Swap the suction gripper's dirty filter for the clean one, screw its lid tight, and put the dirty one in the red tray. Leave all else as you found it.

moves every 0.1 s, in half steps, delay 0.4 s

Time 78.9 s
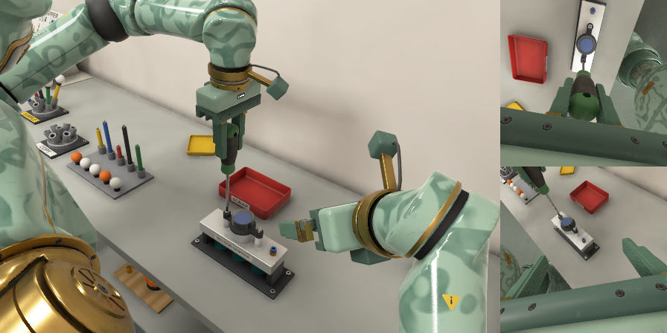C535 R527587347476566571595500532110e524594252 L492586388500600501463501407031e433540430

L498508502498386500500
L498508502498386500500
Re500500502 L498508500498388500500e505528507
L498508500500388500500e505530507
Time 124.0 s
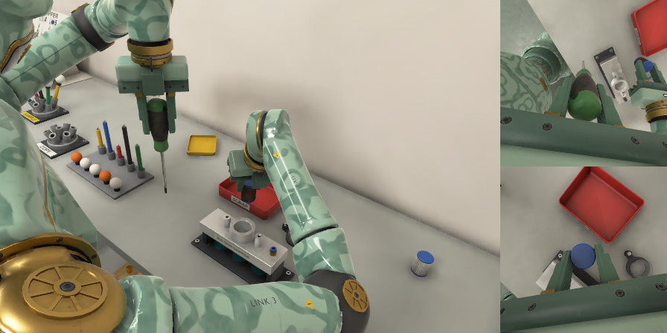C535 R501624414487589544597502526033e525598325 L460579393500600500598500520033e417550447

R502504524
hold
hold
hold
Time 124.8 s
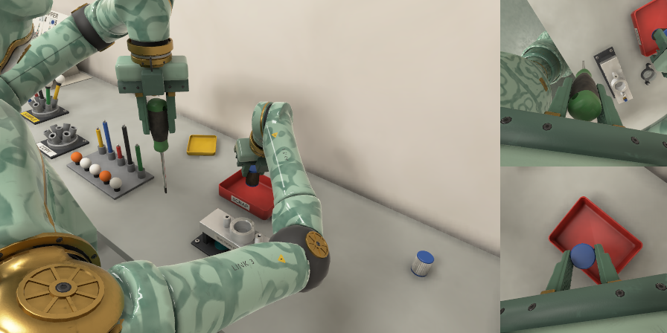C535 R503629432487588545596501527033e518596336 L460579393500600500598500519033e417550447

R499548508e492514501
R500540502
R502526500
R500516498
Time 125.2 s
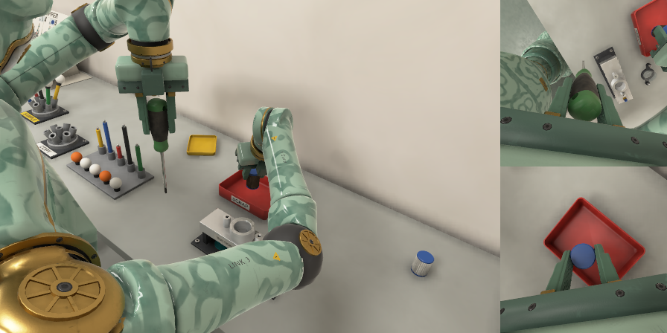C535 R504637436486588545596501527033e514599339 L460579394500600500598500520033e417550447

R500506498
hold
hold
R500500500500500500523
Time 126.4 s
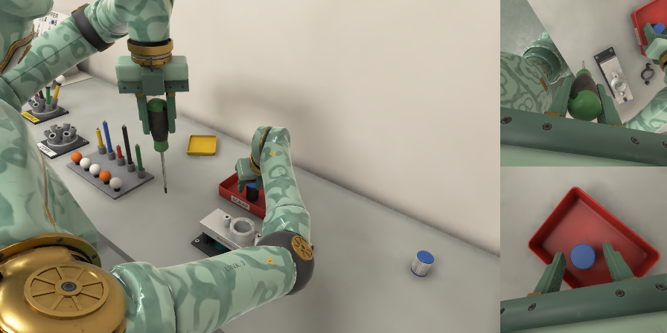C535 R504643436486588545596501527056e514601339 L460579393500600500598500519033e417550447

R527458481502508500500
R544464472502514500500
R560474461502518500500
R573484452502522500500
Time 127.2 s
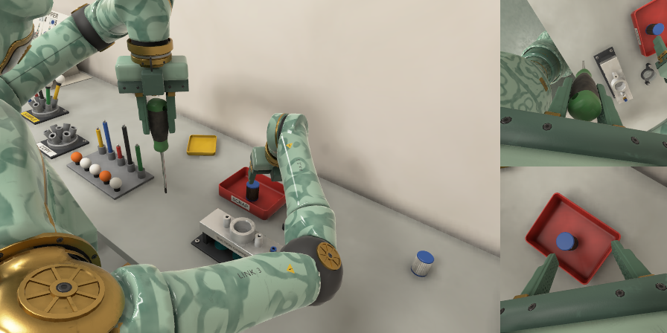C535 R518631427494587549599500513080e523597329 L460579393500600500598500519033e417550447

R585494440502526500500
R585496440502526500500
R585494442504526497500
R587494442504524497500
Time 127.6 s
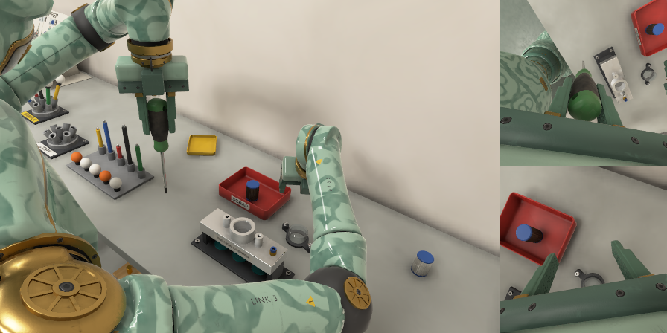C535 R537630415504586551600499494080e529598316 L460579393500600500598500520033e417550447

R587494440502526500500
R587494440502526500500
R585494442504526497500
R585494442504526497500
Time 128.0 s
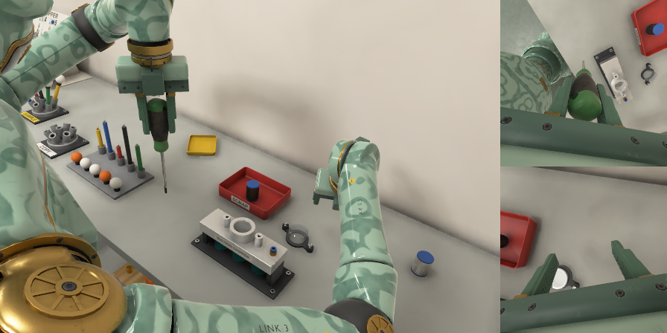C535 R556629403514585551597499475080e532597305 L460579393500600500598500520033e417550447

R587492442504526499500
R582494445502524500500e501498482
R572494450502522498500
R557496457502518498500
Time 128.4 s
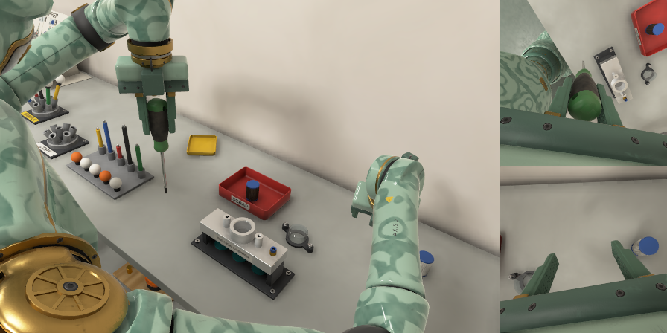C535 R575628390525583549590499456080e534596296 L460579393500600500598500520033e417550447

R543496468502514498500
R527496479502510500500
hold
R502498498
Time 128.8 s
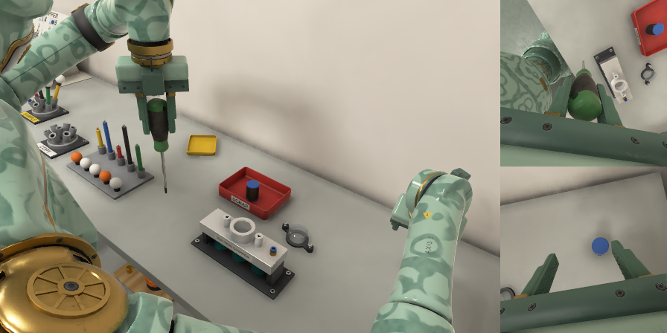C535 R591627379533582546582500442080e535595293 L460579393500600500598500520033e417550447

hold
hold
R501518504500500500476
R502538510
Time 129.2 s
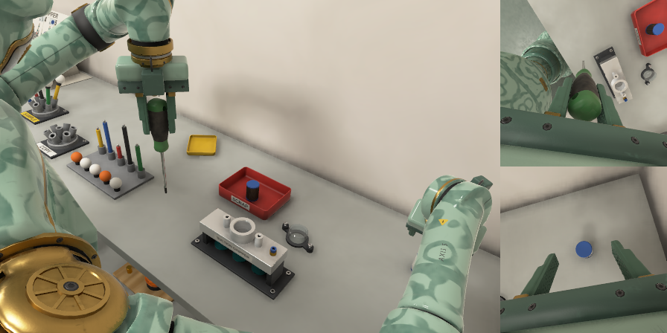C535 R594627376535582545579500439080e535595292 L460579393500600500598500520033e417550447

R502554514
R505558515
R504554513
R506544509
R505530507
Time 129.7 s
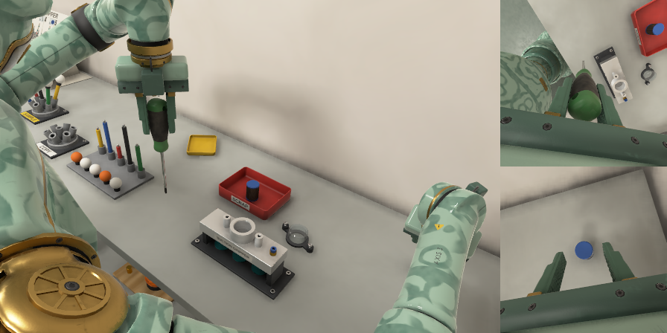C535 R595636379535582545579500439056e534597295 L460579393500600500598500520033e417550447

R503518504
R500508502
hold
hold
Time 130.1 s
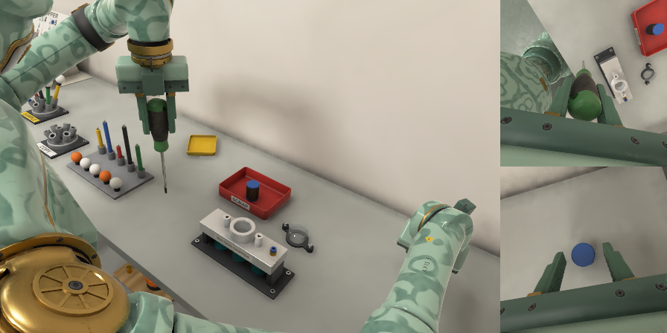C535 R596645381535582545579500439056e532601299 L460579393500600500598500519033e417550447

R498498498498500500470
hold
hold
hold
hold
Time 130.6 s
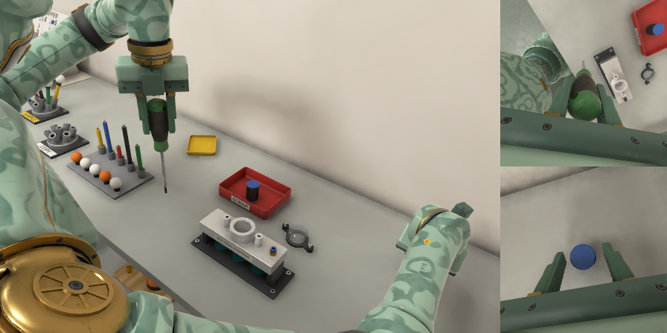C535 R596646381535582545579500439056e532601300 L460579393500600500598500519033e417550447

hold
hold
hold
R500496500500500500492
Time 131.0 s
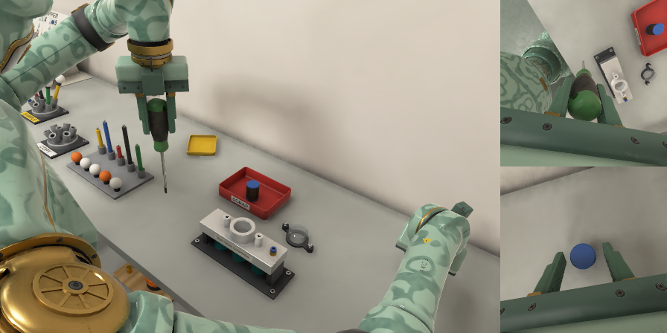C535 R596646381535583545579500439033e532601300 L460579393500600500598500520033e417550447

R500488500
R500476500
R500462498
R498454498
R498458498
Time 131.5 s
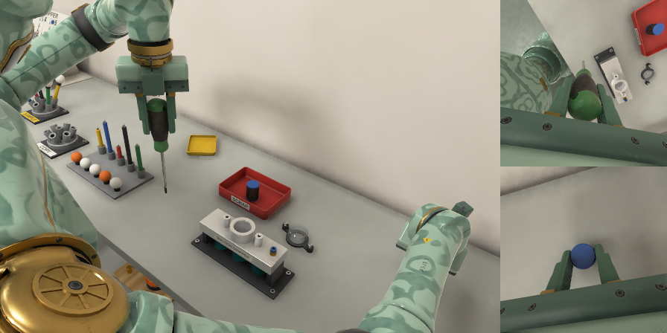C535 R596644381534583544579500439033e532601300 L460579393500600500598500520033e417550447

R498468500
R500484500
R500494500
hold
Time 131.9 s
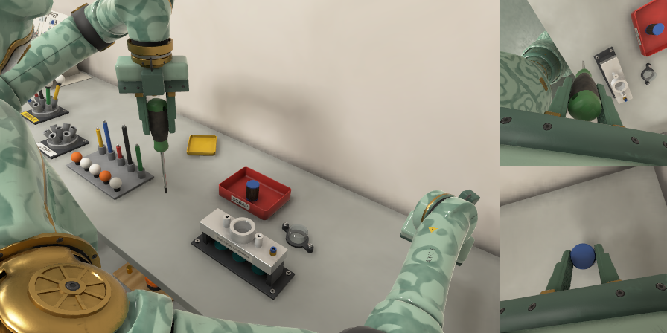C535 R596636381535583544579500439033e533597299 L460579393500600500598500520033e417550447

hold
R482494499500496498500
R459490497500490498500
R438486497500486500500
R422482496500482502500
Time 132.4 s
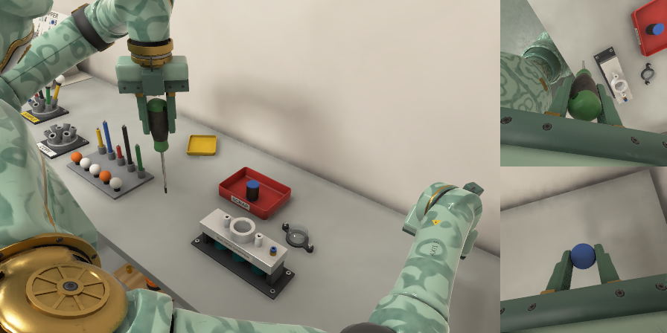C535 R596634381534583544579500439033e534596299 L460579393500600500598500520033e417550447

R406478497500478502500e496510454
R398478496500474502500
R391476495500474502500
R391476493500474502500
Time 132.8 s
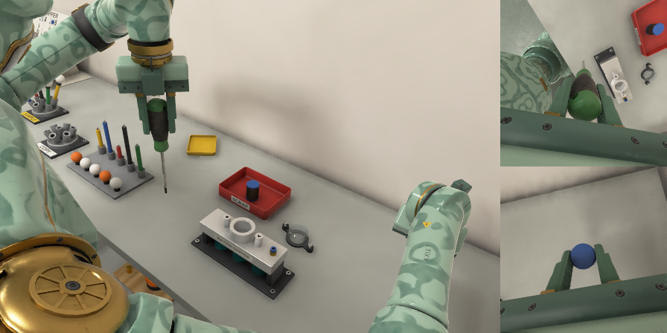C535 R584631381531582548585499447033e534597291 L460579393500600500598500519033e417550447

R391478491498474500500
R391476491498474500500
R391476491500474502500
R391478491500474502500
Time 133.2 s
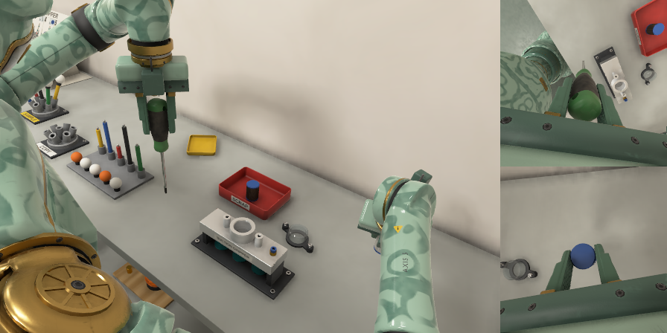C535 R562626379522582553593499463033e533598281 L460579393500600500598500520033e417550447

R391478491498474502500
R391476493498474502500
R391476493500474502500
R391476493500474500500
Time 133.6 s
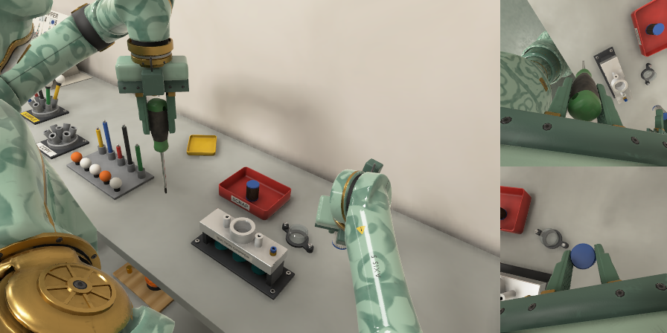C535 R539621377512582556598499481033e533597277 L460579393500600500598500520033e417550447

R401478491500476500500
R413480491498480502500
R432484494498484502500
R451488497500488500500
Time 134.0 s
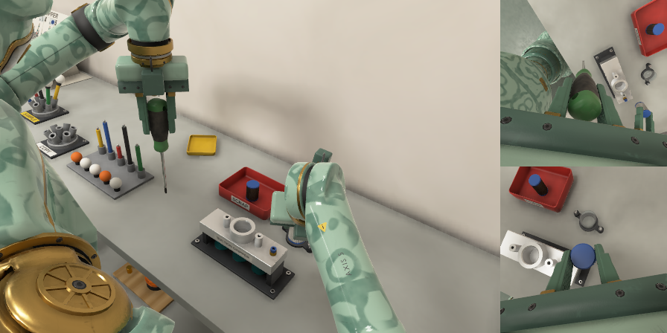C535 R519617376503582557600499497033e533596278 L460579393500600500598500520033e417550447

R471494497
hold
R498500500500498502500
hold
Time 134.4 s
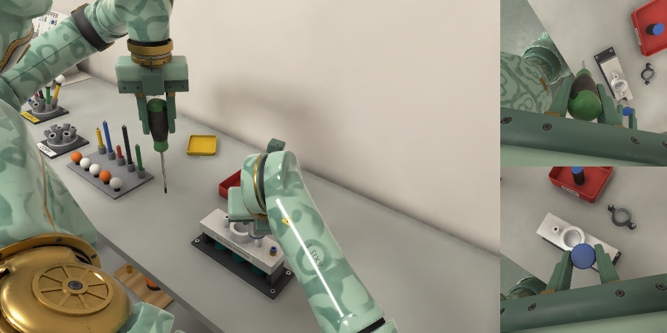C535 R502613374495582556599499510033e534595283 L460579393500600500598500520033e417550447

R500498500500500500500
hold
hold
R498502511
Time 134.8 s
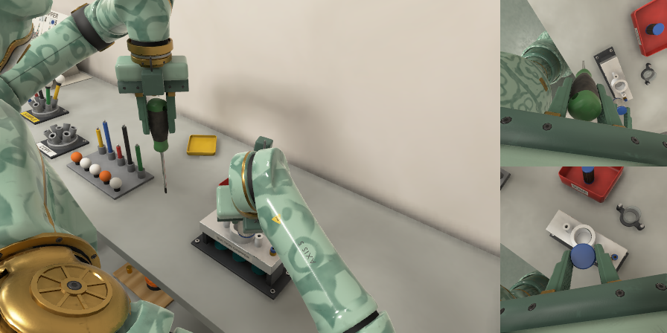C535 R500613374493582556599500512033e534595283 L460579393500600500598500519033e417550447

R496504525
R493508538
R492510544
R493512538
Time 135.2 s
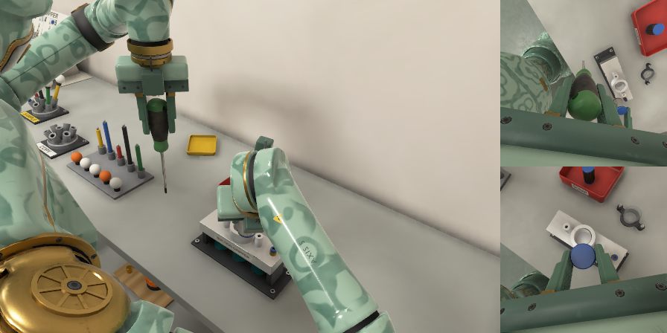C535 R500613374493582556599500512033e534595284 L460579393500600500598500520033e417550447

R495514527
R497516515
R499518504
R500520498
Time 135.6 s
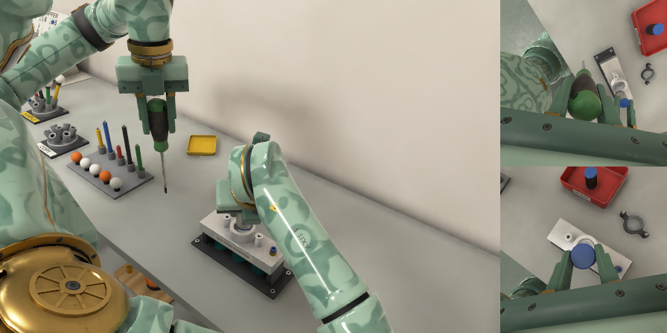C535 R498615383493583556599500512033e534597293 L460579393500600500598500520033e417550447

R500522498
R500524500
R500526498
R500524500
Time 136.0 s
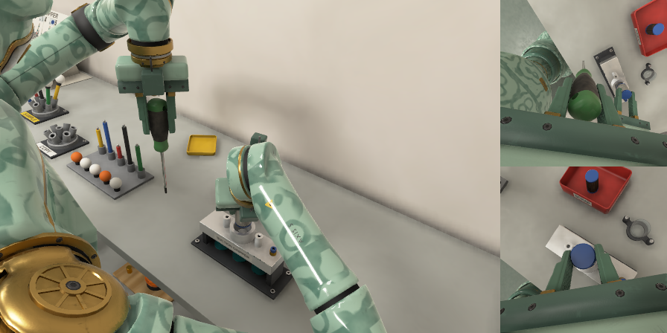C535 R498619385493582556599500512033e533600294 L460579393500600500598500519033e417550447

R500516500
R500508500
hold
hold
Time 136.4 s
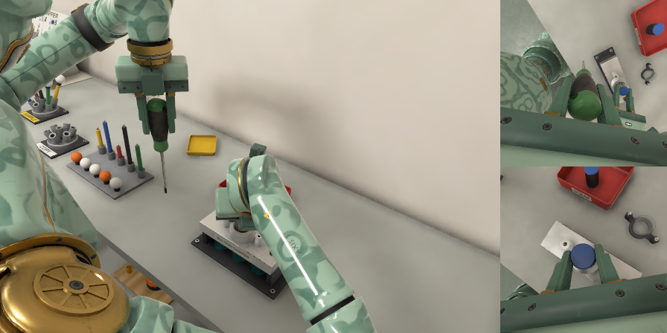C535 R498624385493582556599500512033e532602292 L460579393500600500598500520033e417550447

hold
R500500500500500500523
hold
hold
R500498498
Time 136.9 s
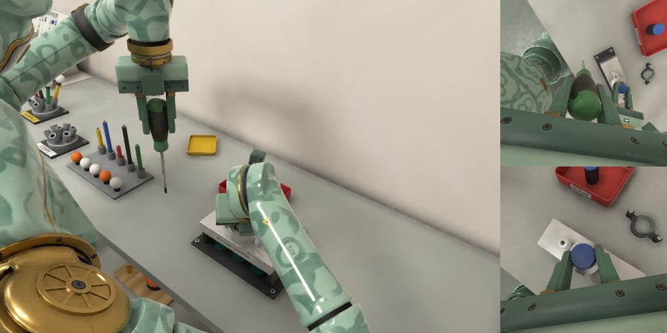C535 R498626385493582556599500512033e531603292 L460579393500600500598500520033e417550447

R498494498e498504502
R500484498
R500476498
R504468497
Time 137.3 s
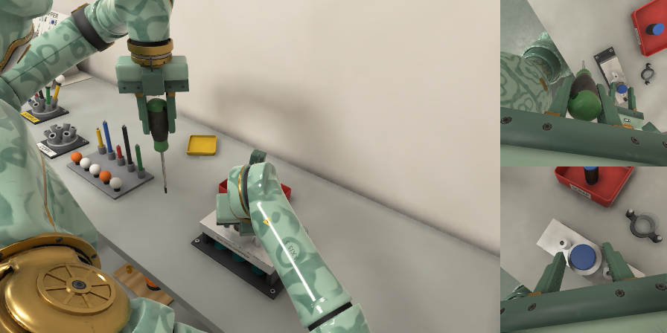C535 R498626385493582556599500512056e531603292 L460579393500600500598500520033e417550447

R512468500500502500529
R525474504498502500500
R541490511496502499500
R558508518494504499500
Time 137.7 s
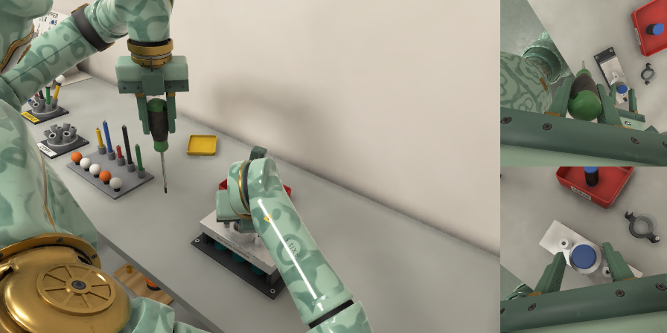C535 R498622385493582556599500512056e532601293 L460579393500600500598500520033e417550447

R571526524492504499500
R578538527492506499500
R580546526492506499500
R580556526493506495500
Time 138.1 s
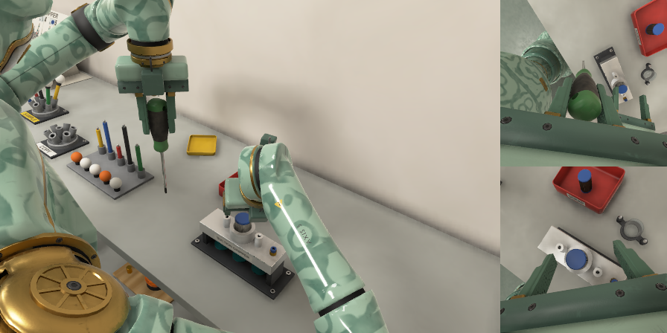C535 R507620387495584554599500510085e533598293 L460579393500600500598500520033e417550447

R568544526495506493500
R546524516
R526510508499502496500
hold
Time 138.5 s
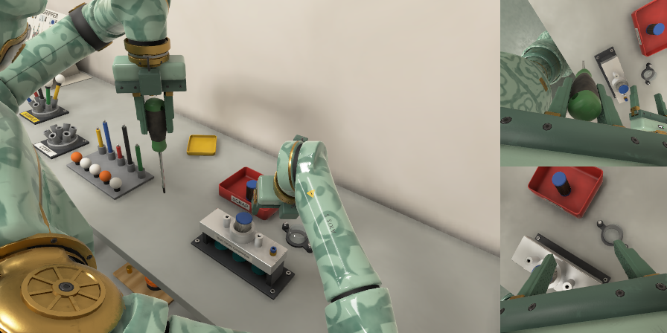C535 R521627392494587549600502508085e533599296 L459579393500600500598500519033e417550447

R504502501
hold
hold
R499516506500506498481
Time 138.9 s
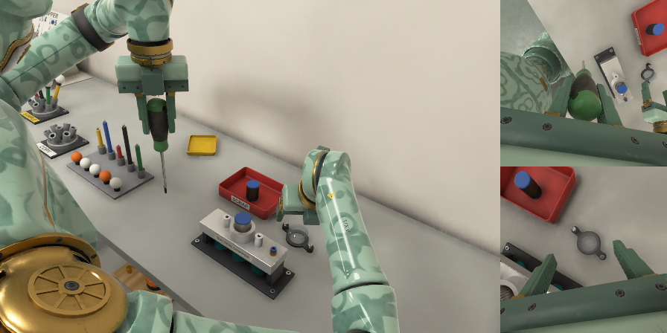C535 R530632395497588548600500505085e533599298 L460579393500600500598500519033e417550447

R501536514498510500500
R499550518498512500500
R500556520500512500500
R501554518500510498500
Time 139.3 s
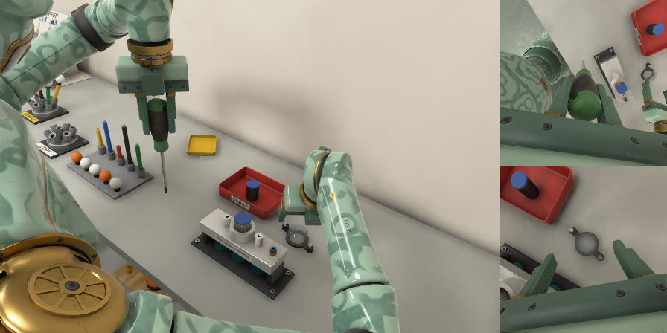C535 R531633396499588548600499504085e533599299 L460579393500600500598500520033e417550447

R500544512500506498500
R499528508502504500500e487522506
R499518504
hold
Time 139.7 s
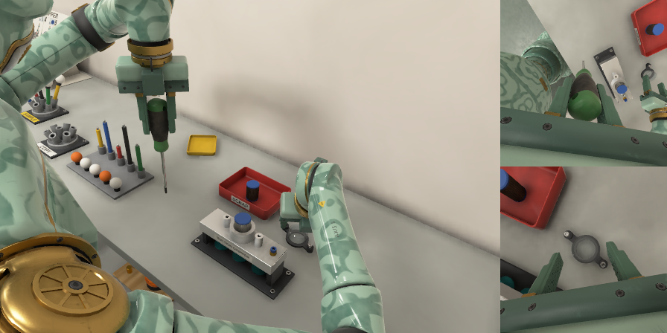C535 R531643400502588547600500496066e530605302 L460579393500600500598500520033e417550447

R500502500
hold
R500498500500500500472
R500498498
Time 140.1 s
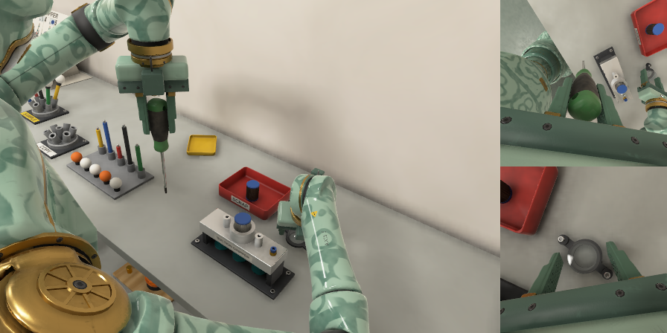C535 R531649402503588547600500494066e528608303 L460579393500600500598500519033e417550447

hold
hold
R498492500
R498482500500500500492
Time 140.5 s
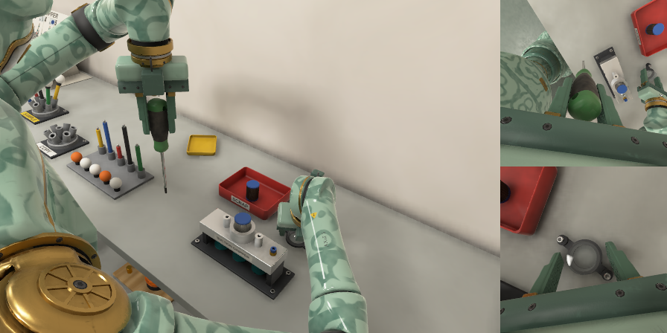C535 R531649402503588547600500494045e528608303 L460579393500600500598500520033e417550447

R500468500
R500456498
R498456498
R498464500
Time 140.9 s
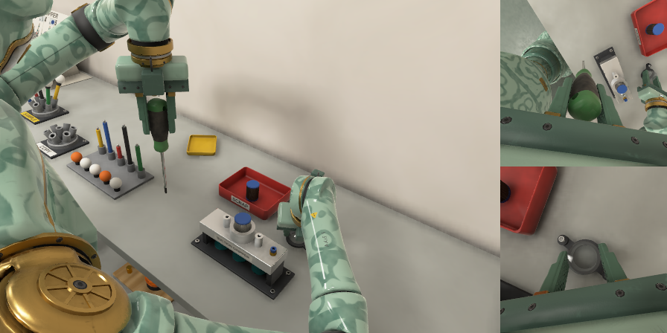C535 R531648402503588547600500494044e528607303 L460579393500600500598500520033e417550447

R498476500
R500488500
hold
hold
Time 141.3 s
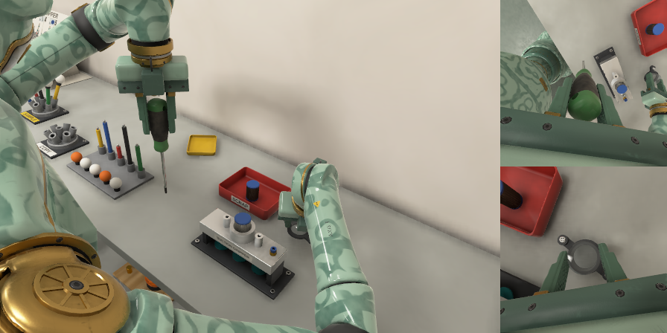C535 R531640402503588547600500494044e530603304 L460579393500600500598500520033e417550447

hold
R491484494500498500500
R481468485500496500500
R473452476500494500500
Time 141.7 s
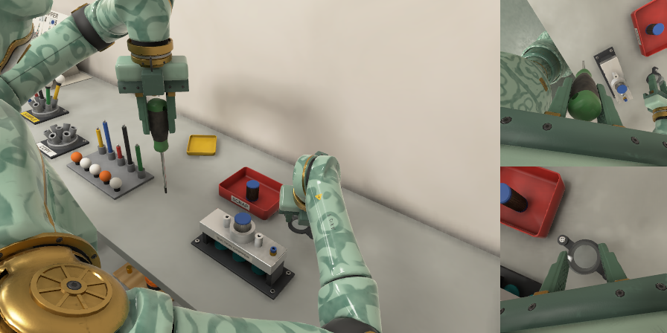C535 R531638402503588547600500494044e530602304 L460579393500600500598500520033e417550447

R466440470500492500500
R459426467500490500500
R454420461498488500500
R452420458498488500500
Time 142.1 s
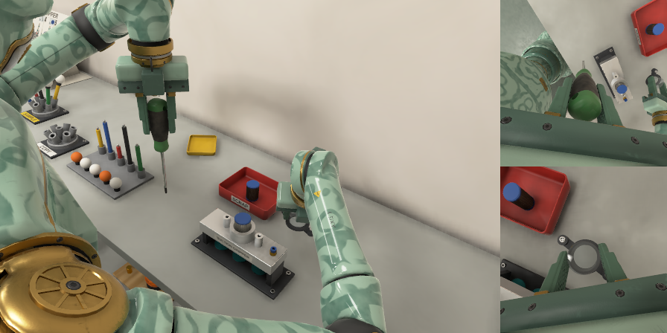C535 R527631398502588547600500497044e532600302 L460579393500600500598500519033e417550447

R449428456498488500500
R447446453498486502500e507480482
R444468451500484502500e502494479
R444492451500486500500e501504473
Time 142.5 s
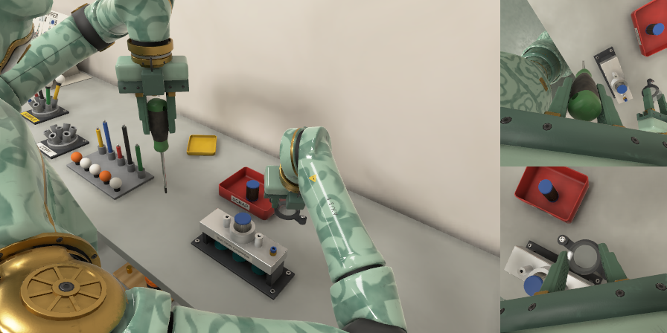C535 R519616391499588547600499504044e535592298 L460579393500600500598500520033e417550447

R447508455498488500500
R457514463498488500500
R469516473498490500500
R483510483
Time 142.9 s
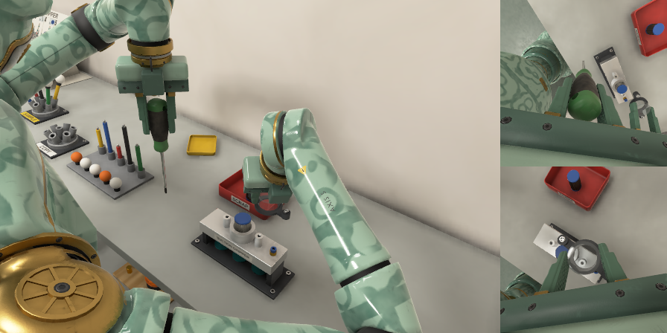C535 R506609379494588547599499515044e536589293 L460579393500600500598500520033e417550447

hold
hold
hold
R496502513
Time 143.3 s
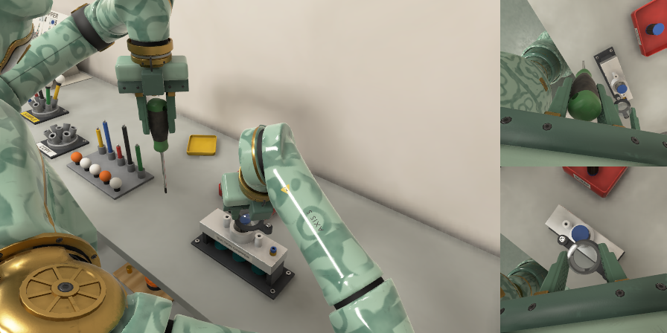C535 R500611374491589546598499520044e536591290 L460579393500600500598500520033e417550447

R492504526
R491508538
R490510545502500500500
R493514538
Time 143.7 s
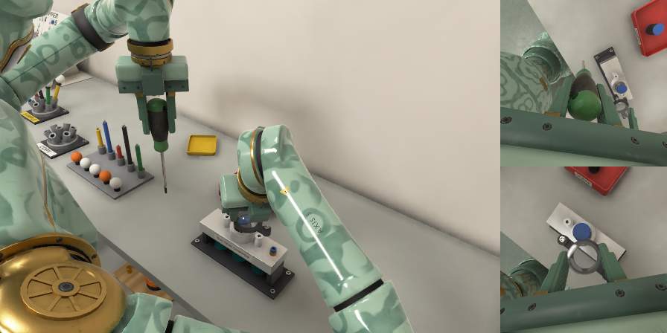C535 R500612375491589546598500520044e536591291 L460579393500600500598500519033e417550447

R494518525
R496524513
R499526504
R500526500
